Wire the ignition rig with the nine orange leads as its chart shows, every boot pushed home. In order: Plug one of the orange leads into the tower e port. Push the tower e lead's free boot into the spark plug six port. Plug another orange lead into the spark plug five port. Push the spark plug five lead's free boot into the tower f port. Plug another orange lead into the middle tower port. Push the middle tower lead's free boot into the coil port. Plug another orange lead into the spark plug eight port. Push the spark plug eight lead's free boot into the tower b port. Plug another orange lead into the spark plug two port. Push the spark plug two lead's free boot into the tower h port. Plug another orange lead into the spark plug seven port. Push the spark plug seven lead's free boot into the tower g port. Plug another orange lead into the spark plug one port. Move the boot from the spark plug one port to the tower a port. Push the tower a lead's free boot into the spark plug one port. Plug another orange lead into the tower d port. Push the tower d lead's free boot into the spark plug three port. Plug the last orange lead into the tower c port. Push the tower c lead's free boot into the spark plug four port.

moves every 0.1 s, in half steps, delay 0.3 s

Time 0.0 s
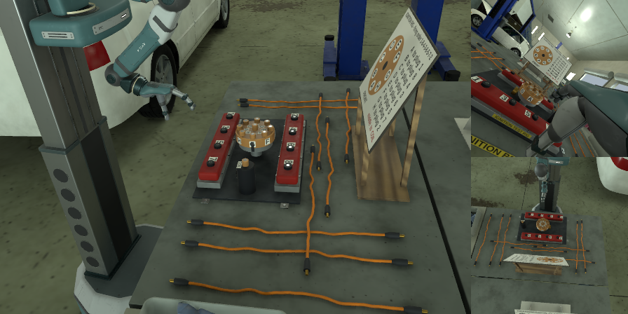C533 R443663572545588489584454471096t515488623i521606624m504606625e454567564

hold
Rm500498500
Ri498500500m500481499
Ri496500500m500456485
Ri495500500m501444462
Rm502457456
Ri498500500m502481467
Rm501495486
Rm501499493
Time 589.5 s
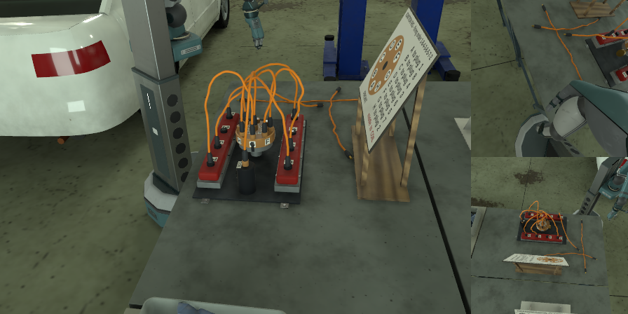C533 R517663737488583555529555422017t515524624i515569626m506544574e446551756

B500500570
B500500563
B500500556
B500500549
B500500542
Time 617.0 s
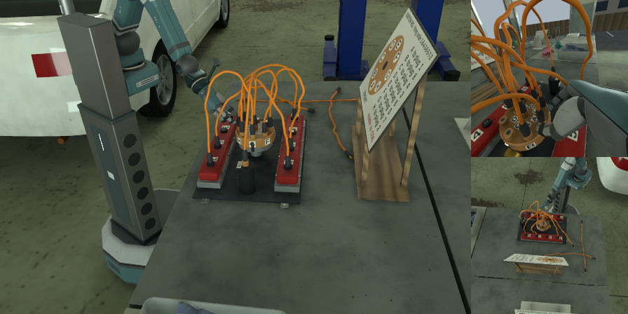C533 R488669568570572501492509401017t515524624i515570625m506544574e415564638

R525448606495472509500
R548442605495470506500
R566444600497470506500
R586456590500470506500
R602472584500470506500
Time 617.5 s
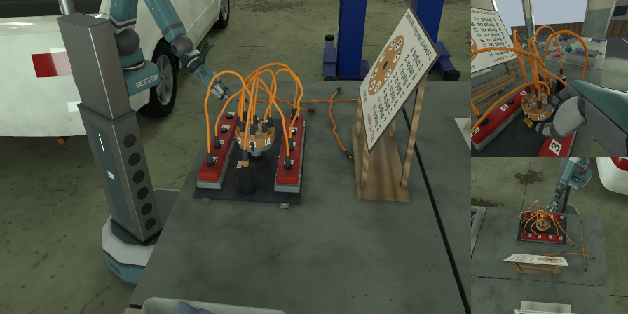C533 R486658591564576509508506400017t515524625i515569625m506544574e406554653

R614492576503474505500
R620508570506476505500
R622524561506480505500
R623534554505482507500
R623544549503482505500
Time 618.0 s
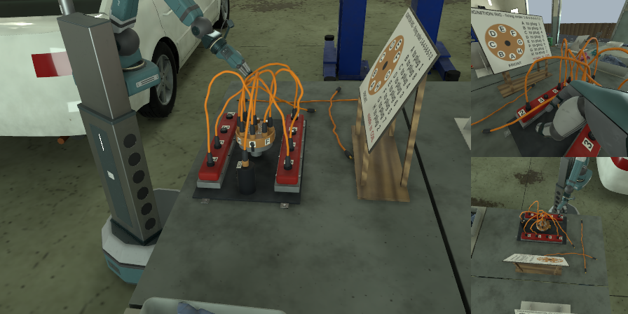C533 R512651613555579526533507406017t515524625i515569625m506544574e411554660

R621550545502484507500
R618558539502484507500
R615564531499484507500
R610572524496482507500
R604578519493482507500
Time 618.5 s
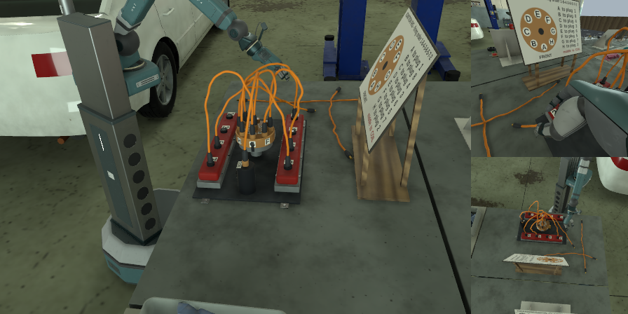C533 R539660624546582535545512412017t515524625i515569625m506544574e429564657

R591580512492482506500
R577578507490482505500
R558570501490486502500
R541562499493490502500
R525548499494494500500
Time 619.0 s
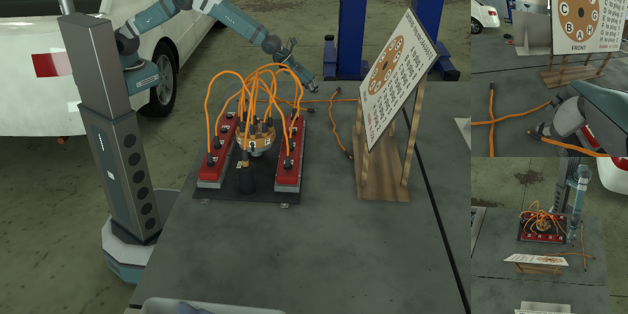C533 R567681629532587537559512420017t515524625i515569625m506544574e454594654

R514534499497496500500
R506518500
hold
hold
hold
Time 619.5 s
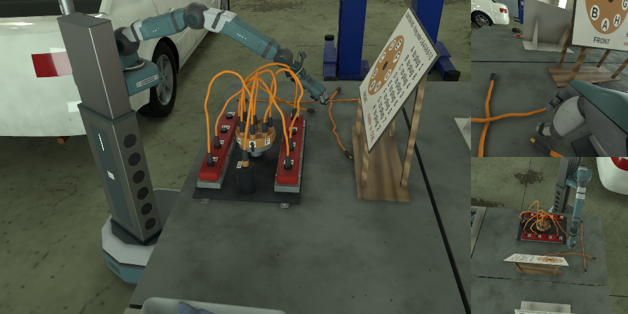C533 R573692629529589535563510423017t515524625i515569625m506544574e460607653

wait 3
R489504506501502496500
R478508512504506490500
R464512519506510484500
R457520521508512483500
R463532518506510487500
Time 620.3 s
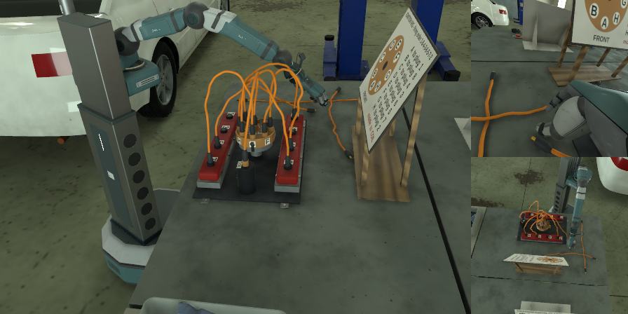C533 R572693629531588535562509422017t515524625i515569625m506544574e459606654

R477540511504506493500
R490538505503502497500
R497528503
R500512500
R500504500500500500500
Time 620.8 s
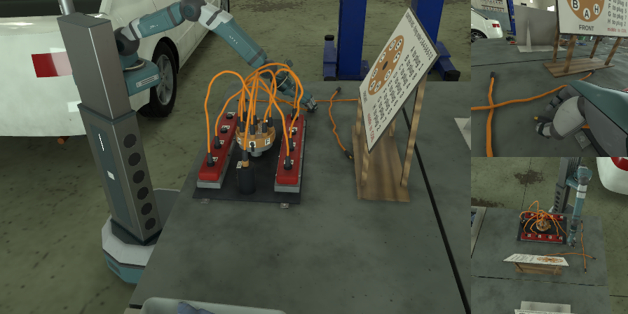C533 R564700633544582536557506418017t515524625i515569625m506544574e457599655

hold
hold
hold
Rt500505500i500495500
hold
Rt500505500i500494500
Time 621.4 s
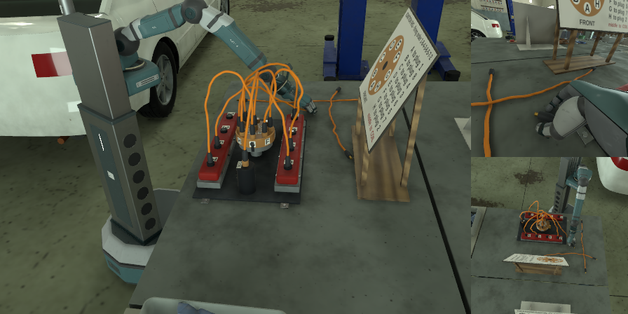C533 R564702633544582537557506418017t515524625i515569625m506544574e458601655

Rt500505500i501494500
Rt500504500i501494500
Rt500505500i501494500
Rt500501499i500498499
Rt501513496i502487495m500500499
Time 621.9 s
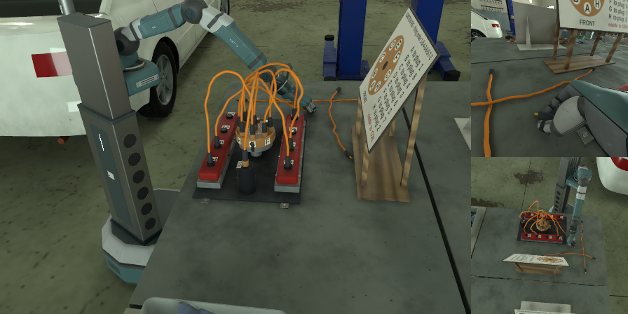C533 R564702633544582537557506418006t515531625i516561626m506544574e458601655

Rt502525490i504475489m500500497
Rt504534485i506468484
Rm500500497
Rm500500497
Rm500500497
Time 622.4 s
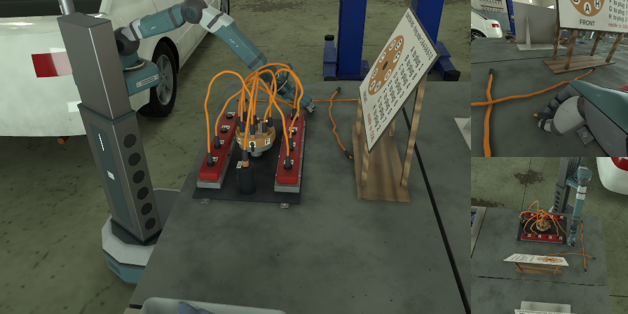C533 R564702633544582537557506418003t514533624i517557625m506544572e458601655

Rm500500497
hold
Rt506534485i506469484m500500497
R500502500
hold
Rm500500497
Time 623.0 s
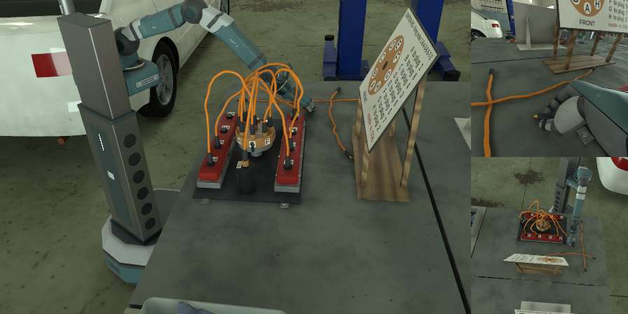C533 R564702633544582537557506418003t513533624i516557625m506544568e458601655

R500502500
hold
hold
R497490500
R494476500497498500500
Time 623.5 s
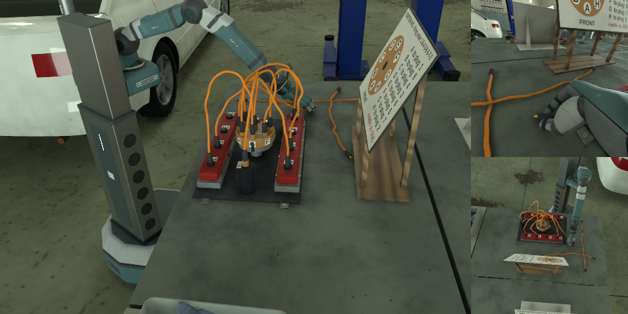C533 R564702633544582537557506418003t513533624i516558625m506544564e458602655

R489454501494494500500
R479440503492492503500
R466432505485486505500
R454430507478480507500
R442434507474476508500
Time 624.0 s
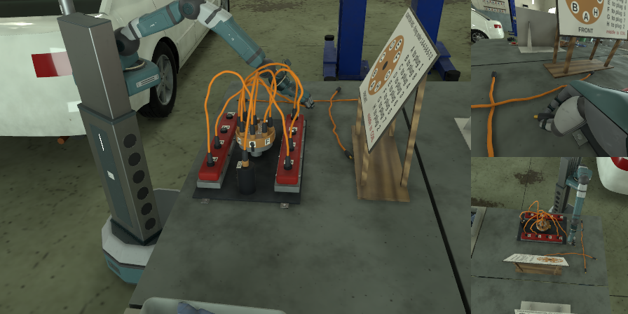C533 R561694633542584535560504420003t512533624i516558625m506544564e455594655

R435442506472474510500
R431450505471472511500
R428454505469470510500
R425458503468470512500
R422464500468470512500
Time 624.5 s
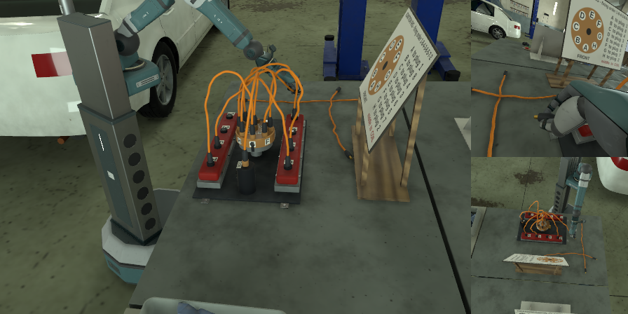C533 R548680634531592524573493433003t512533624i516558625m506544564e446579657

R423470496468472512500
R422474494468472512500
R420478490468472514500
R421482486468472514500
R422488479468474514500
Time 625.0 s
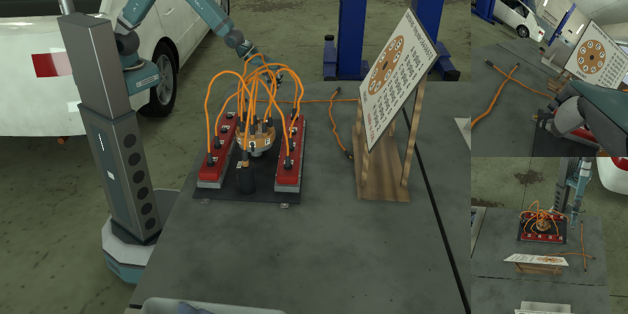C533 R528671633519598503589484457003t512533624i516558625m506544564e431565660

R422492476468474514500
R425496470468474514500
R429498466467474516500
R431504460467476516500
R434508454467478516500
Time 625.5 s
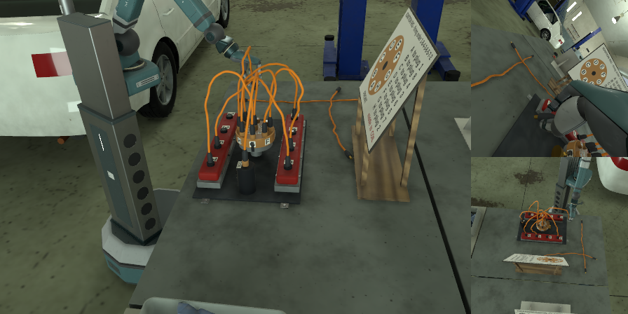C533 R505667627509596475598487487003t512533624i516558625m506544564e415555663

R436516448468478517500
R442524445468480517500
R453536447473484516500
R467542456481488512500
R480538471489494509500
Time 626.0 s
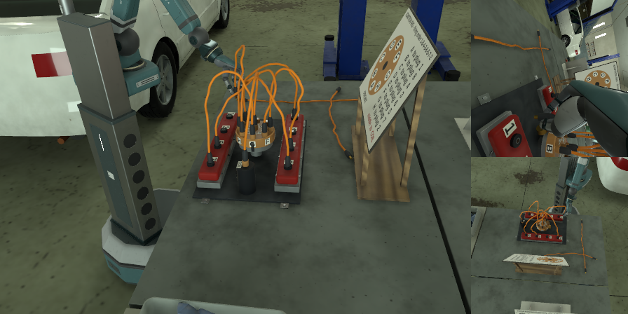C533 R488670614504586449600501510003t512533624i516558625m506544564e410553661

R491530486495498503500
R495518493
hold
hold
hold
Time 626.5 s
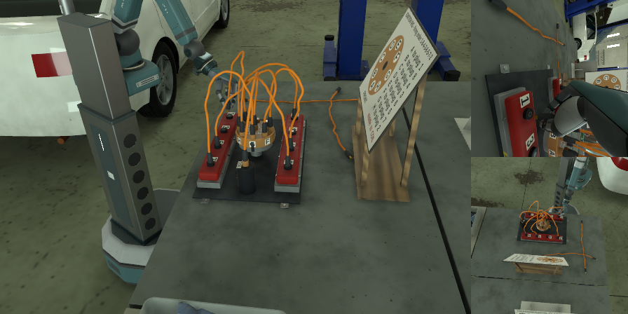C533 R483678608502581441599508515003t512533624i516558625m506544564e415556656

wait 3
R501502501504508493500
R501504501506514484500
R500506500506516478500
R500506500506516478500
R500504500505510486500
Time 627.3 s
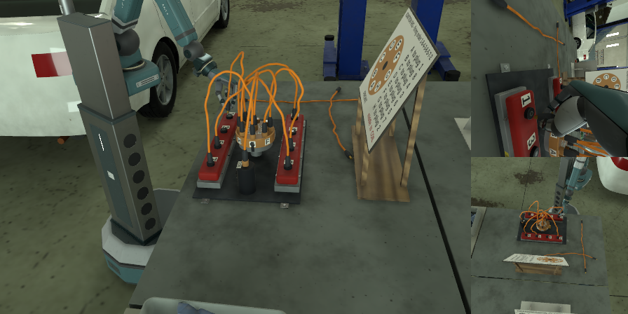C533 R484678608503582443599505511003t512533624i516558625m506544564e415557656

R499506501
R499506501
R500506500
R500504500
R500504500
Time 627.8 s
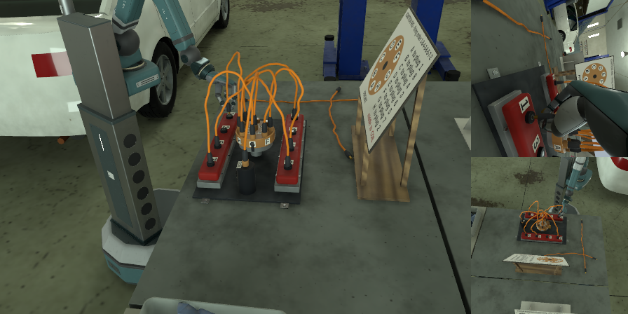C533 R484680608508583445600492502003t512533624i516558625m506544564e417558654

R500504500
R500506500
R500506500
R500506500
hold
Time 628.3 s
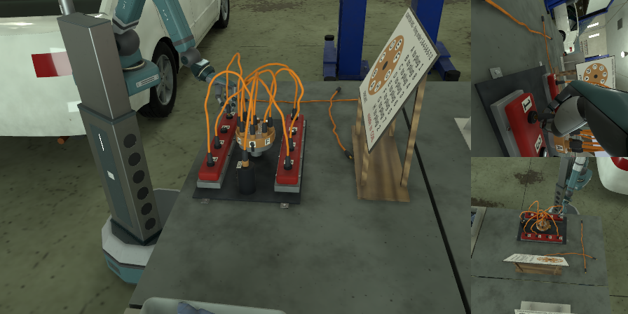C533 R484681608508583445600492503003t512533624i516558625m506544564e418559654

hold
hold
hold
R500506500t507532486i506469484m500501499
R499510499t507531487i506470485
R497514500
